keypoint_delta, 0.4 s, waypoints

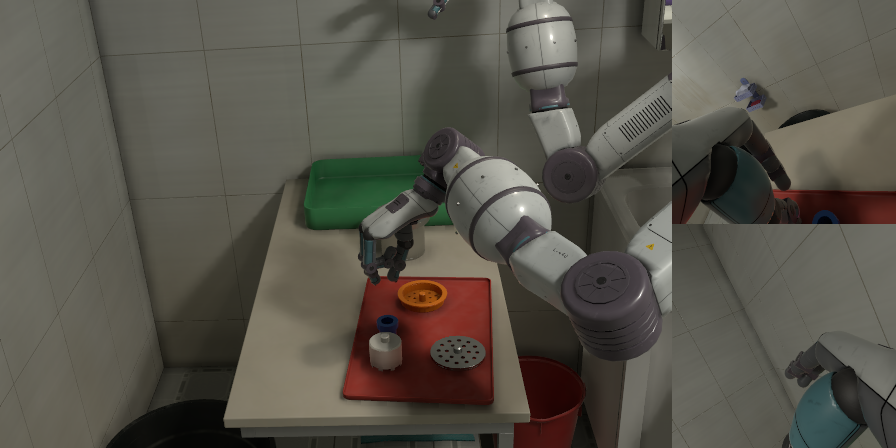R 139 412 1831, -83 43 -37, -51 -28 82, 119, tips 21 -14 152, 30 130 154, 6 130 155. L 31 800 1338, -9 100 -4, 92 9 38, 3, tips 22 -41 153, 24 -75 155, 8 -54 93. Camera 947, -3 46 89, 100 7 0

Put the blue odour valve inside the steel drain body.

R500499499501500501501499501t500500500 L485601503498500500498500500t500500500i500499500m500500500
